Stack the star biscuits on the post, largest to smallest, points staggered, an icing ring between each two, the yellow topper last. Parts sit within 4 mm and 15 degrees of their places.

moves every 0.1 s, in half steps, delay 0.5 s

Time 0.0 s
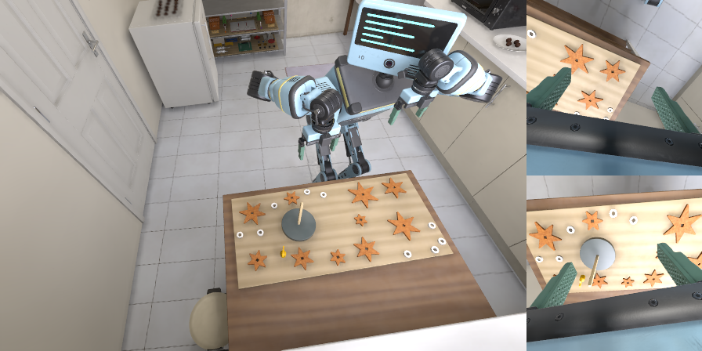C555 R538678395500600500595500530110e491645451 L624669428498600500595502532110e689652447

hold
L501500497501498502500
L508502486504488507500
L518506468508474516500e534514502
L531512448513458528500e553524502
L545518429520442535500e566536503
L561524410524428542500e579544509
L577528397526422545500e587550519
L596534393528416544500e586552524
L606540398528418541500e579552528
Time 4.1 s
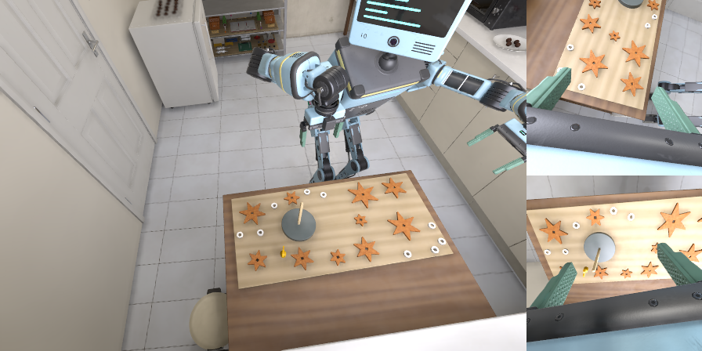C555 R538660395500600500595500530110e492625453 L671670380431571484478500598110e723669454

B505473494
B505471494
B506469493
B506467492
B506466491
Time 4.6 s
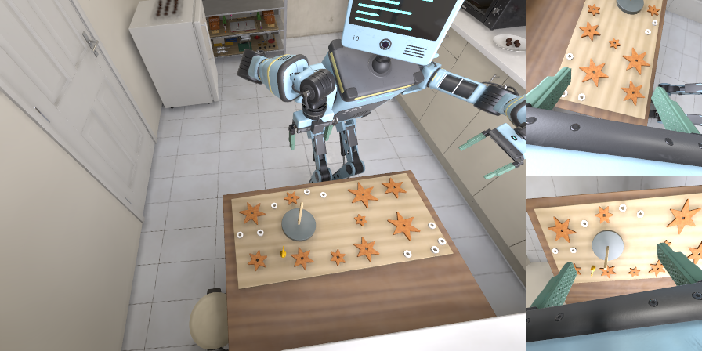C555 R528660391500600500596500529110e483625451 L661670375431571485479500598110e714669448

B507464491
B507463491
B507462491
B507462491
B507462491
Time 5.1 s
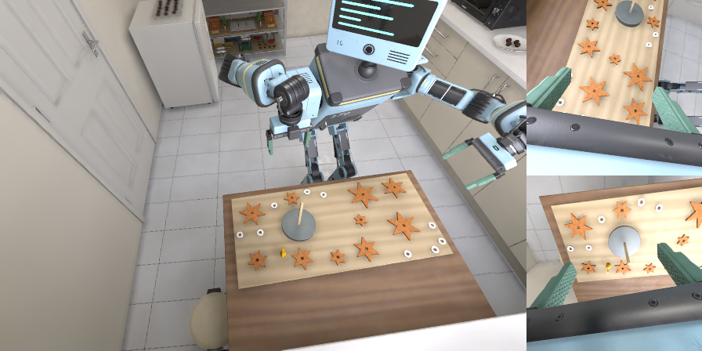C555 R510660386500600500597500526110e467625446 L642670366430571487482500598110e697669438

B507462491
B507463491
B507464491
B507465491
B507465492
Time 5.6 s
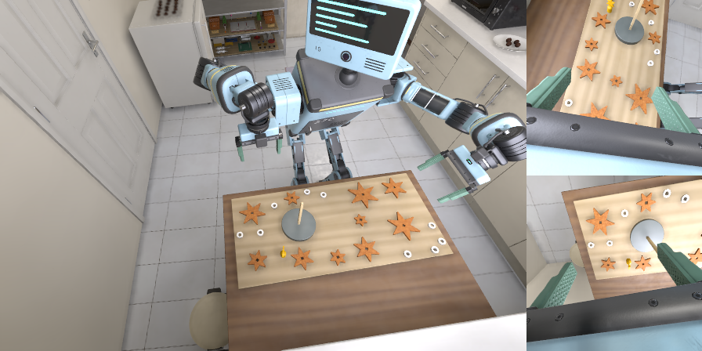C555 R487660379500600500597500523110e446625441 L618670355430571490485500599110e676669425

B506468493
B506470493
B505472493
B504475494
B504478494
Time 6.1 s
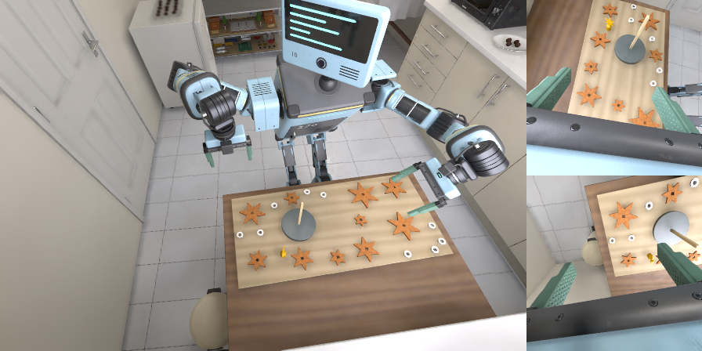C555 R463660374500600500598500519110e424625437 L594670345430571492489500599110e654669413

B504480495
B504483496
B503487497
B502490497
B501493498
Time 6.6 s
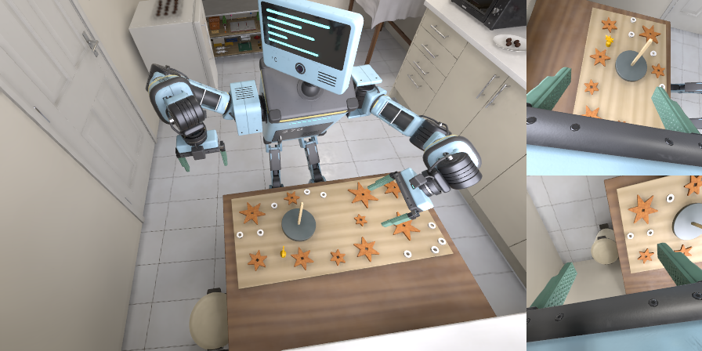C555 R445660370500600500599500517110e408625434 L574670337430571494492500600110e636669404

hold
hold
hold
L508502509500500500476
L514504519
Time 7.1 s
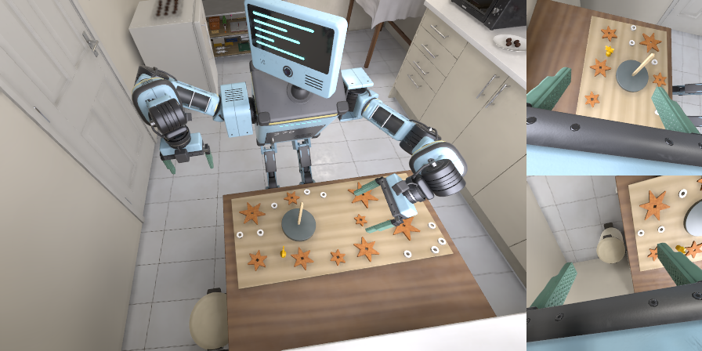C555 R434660368500600500599500515110e398625433 L563670334430571495493500600110e626669399

L525512532501498497500
L537522543500496496500
L546540554501494494500
L549554559501494494500
L549564559501494494500
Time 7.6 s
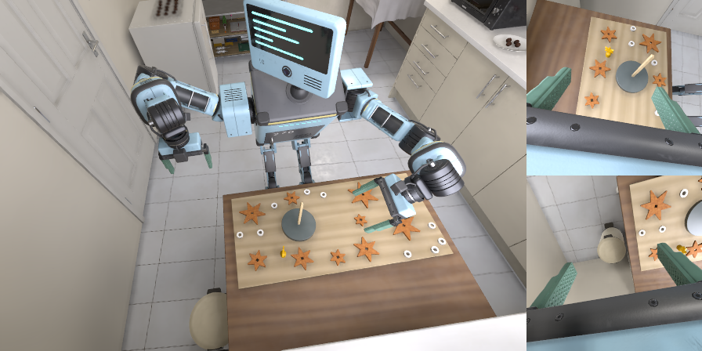C555 R434660368500600500599500515110e398625433 L564670334430571495493500600106e627669399

L548568557503494493500
L547574556502494492500
L545574552502494492500
L544576551503492493500
L541576550503492493500
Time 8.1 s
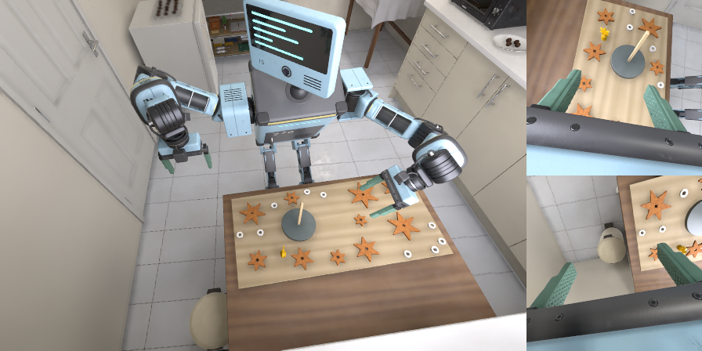C555 R434660368500600500599500515110e398625433 L574679347433574492489501599086e642677410

L541578550502494492500
L542578549502494492500e533508576
L542578552503492493500e530502578
L541576550503492493500e525498574
L542576549503494493500
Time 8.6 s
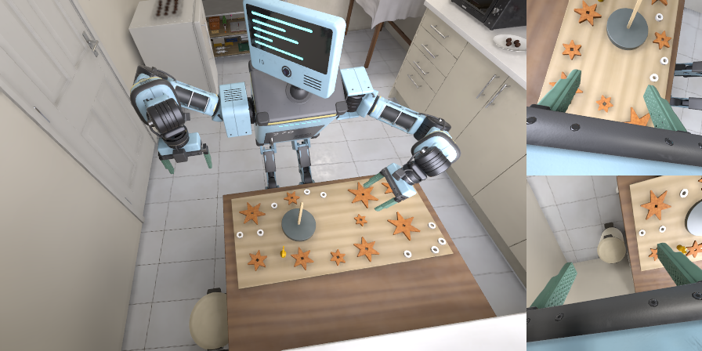C555 R434660368500600500599500515110e398625433 L586699362439578488482500598086e657686428

L544576551503494493500
L544574555502492492500
L544566555501494494500
L539550547501496494500
L531536537502496496500
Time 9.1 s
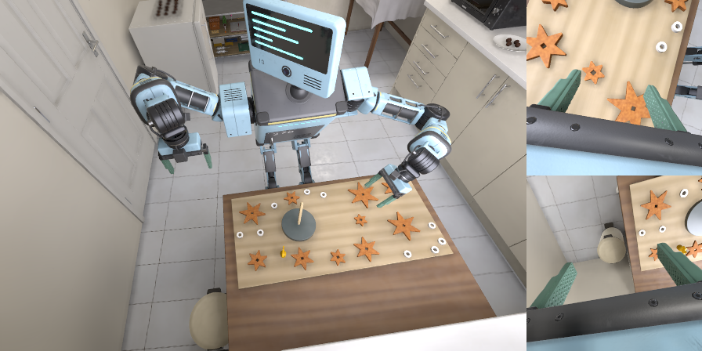C555 R434660368500600500599500515110e398625433 L598721376445583486474500597086e665688449

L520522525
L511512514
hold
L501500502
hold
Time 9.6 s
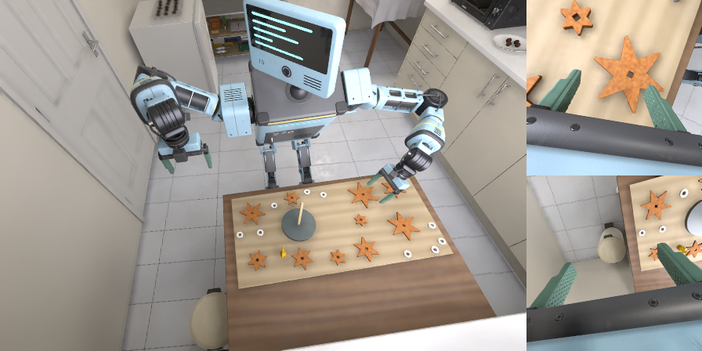C555 R434660368500600500599500515110e398625433 L610740391452586484469500595086e669683470

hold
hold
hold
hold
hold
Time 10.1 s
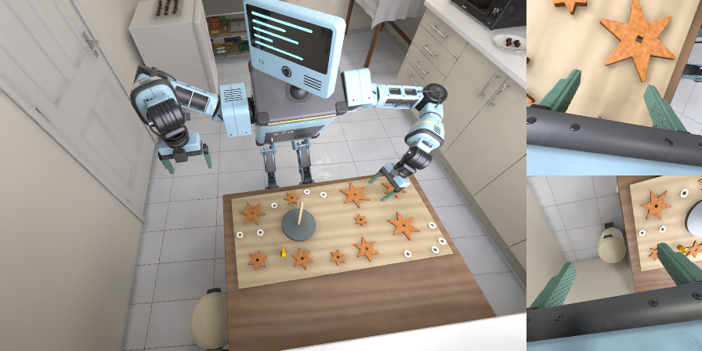C555 R434660368500600500599500515110e398625433 L612742393452586484468500595086e669682472

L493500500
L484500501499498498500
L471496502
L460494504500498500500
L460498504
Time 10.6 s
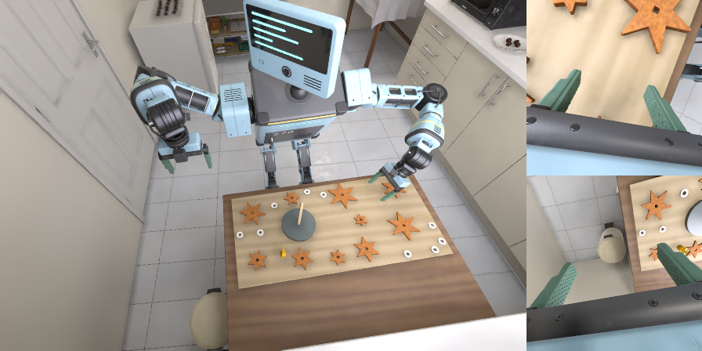C555 R434660368500600500599500515110e398625433 L612742393452586484468500595086e669682471

L464502503
L475504502
L487504501
hold
L498502501
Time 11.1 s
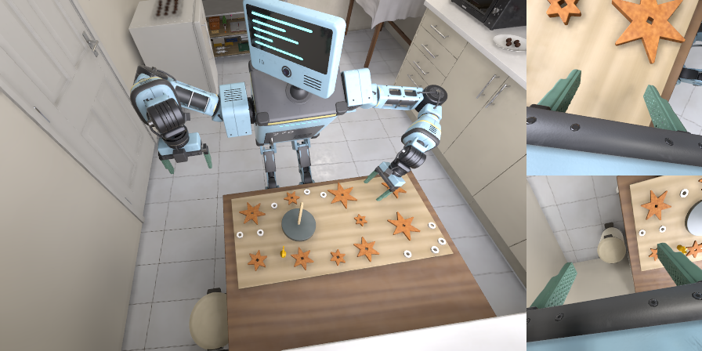C555 R434660368500600500599500515110e398625433 L605742394453587483467500594086e669684469

hold
hold
L493498500
L485498498
L473496498
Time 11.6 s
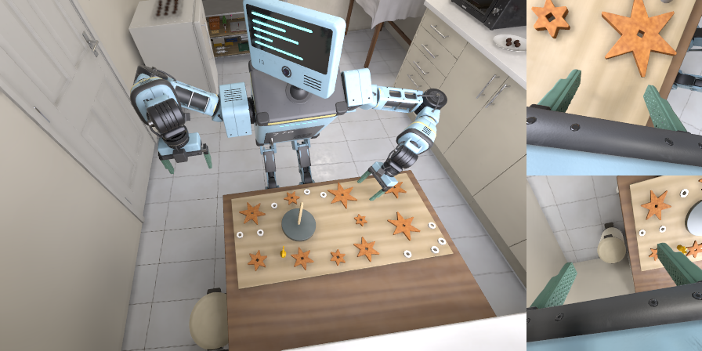C555 R434660368500600500599500515110e398625433 L600742394453587483467500594086e669685467

L461494498
L460496499
L462500500500502500500
L476502499
L487504499
hold
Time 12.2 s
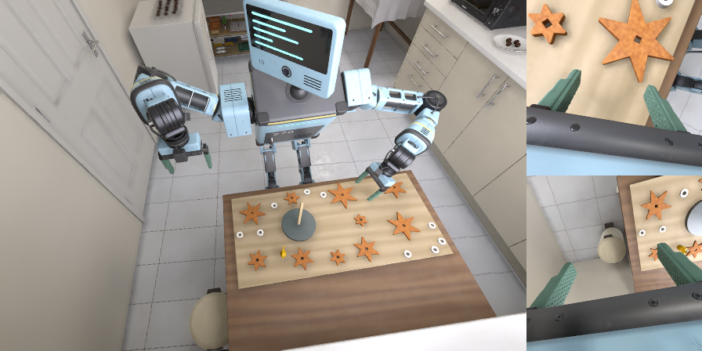C555 R434660368500600500599500515110e398625433 L596742394453586483467500594086e668688464

L498502501
hold
hold
L500512500
L500526500
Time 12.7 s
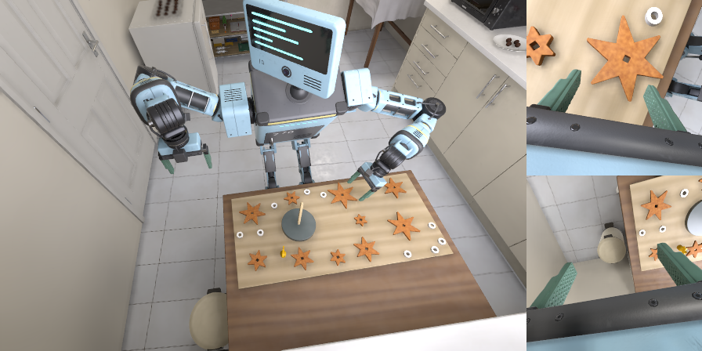C555 R434660368500600500599500515110e398625433 L589742394453587483467500595086e667691459

L500530500e498502497
L503528501
L502520499
L499514503502500499500
L500506500
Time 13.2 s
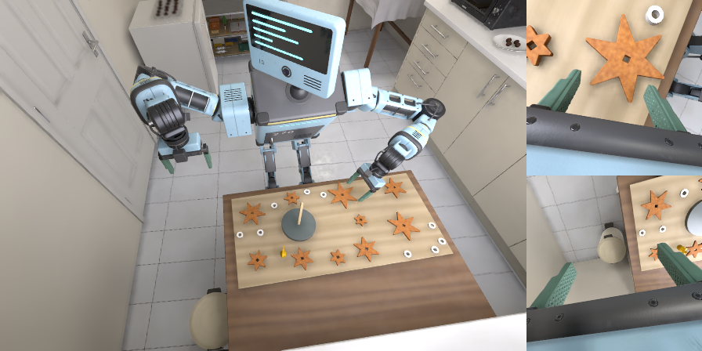C555 R434660368500600500599500515110e398625433 L589744394453586483467500595086e667691459

hold
L500502500500500500474
hold
hold
hold
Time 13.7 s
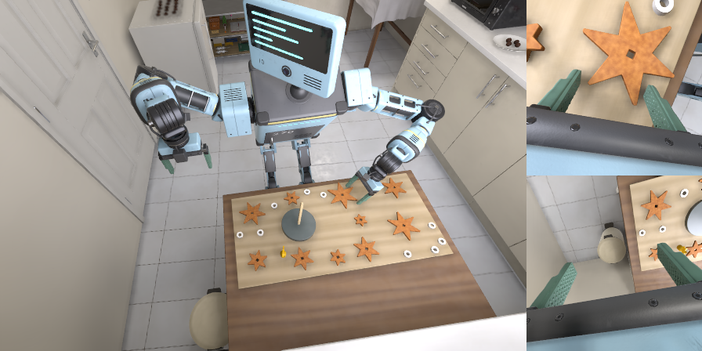C555 R434660368500600500599500515110e398625433 L589750394453587484468500595086e667693459

hold
hold
hold
L498490501502500499492
L496476500
L490454495
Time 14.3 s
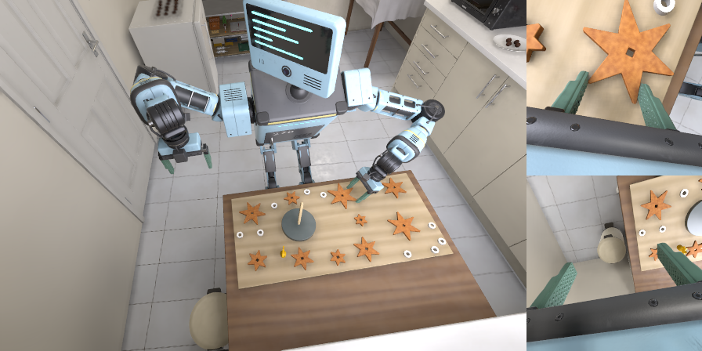C555 R434660368500600500599500515110e398625433 L589750394453587483468501595067e667693459

L485436491
L475418487
L464406485
L456404483
L448408478e481488425
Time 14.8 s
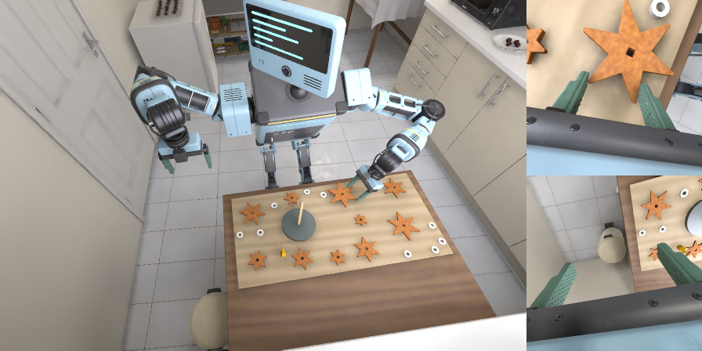C555 R434660368500600500599500515110e398625433 L588746394454587484467500595067e667692458

L442414475
L437418471
L431424470
L423432468
L417444465
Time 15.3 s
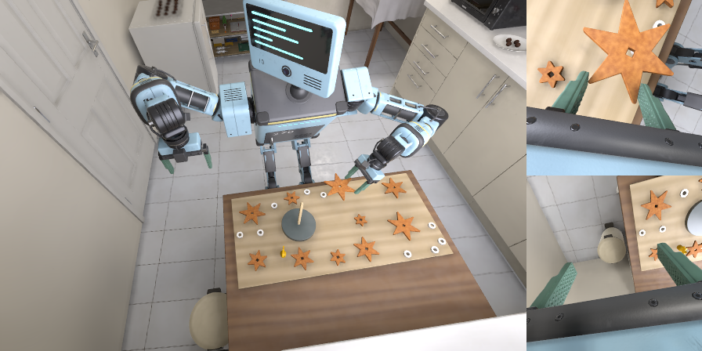C555 R434660368500600500599500515110e398625433 L579722390454587484467500595067e664690448

L413454463e428468415
L406470460e423470423
L405484461
L419498466
L435508472
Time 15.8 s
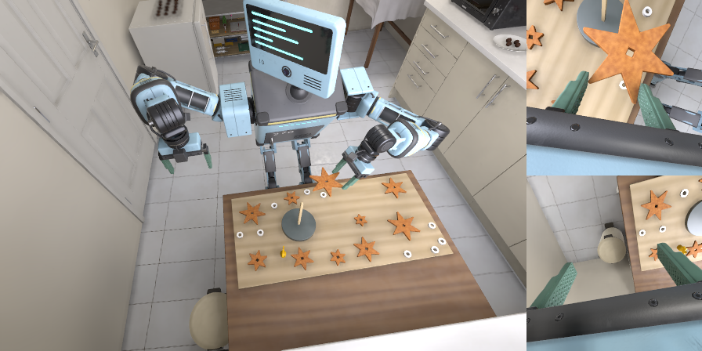C555 R434660368500600500599500515110e398625433 L560701382453587484467500595067e652685422

L455512481
L474510488
L490508495
L496508498
L500504500
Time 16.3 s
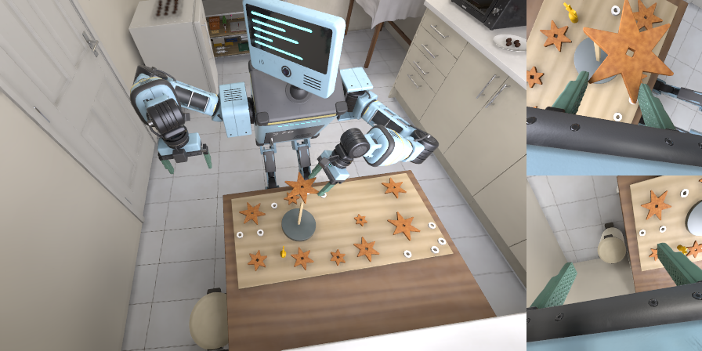C555 R434660368500600500599500515110e398625433 L535696371453587484467500595067e628679400

hold
hold
L510500489500498500500
L518498477
L527496464500496500500
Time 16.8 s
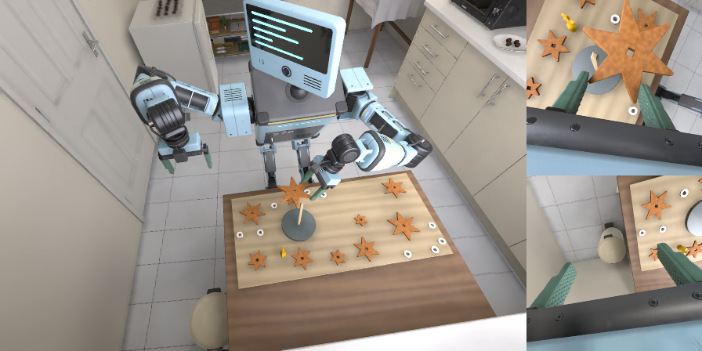C555 R434660368500600500599500515110e398625433 L531699369453587484467500595067e625680398

L531496459500494500500
L527496464
L517498478
L508502490
L503504498
L500504500
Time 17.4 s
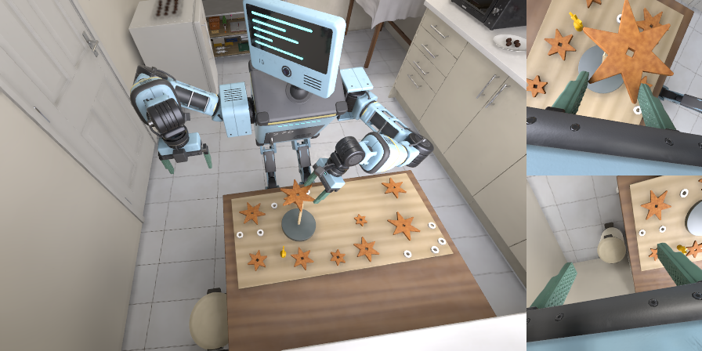C555 R434660368500600500599500515110e398625433 L534698365453587483466500594067e627680399

hold
hold
hold
L495504503500496500500
L489506505
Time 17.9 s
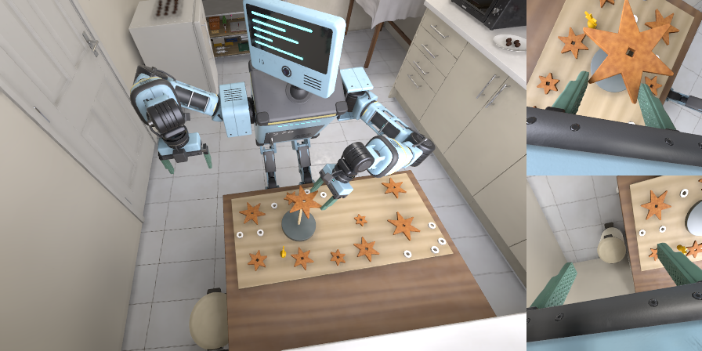C555 R434660368500600500599500515110e398625433 L539698359454587482464500593067e628680400

L490506504500496500500
L494506501
L498508501
L500508500
L502506499
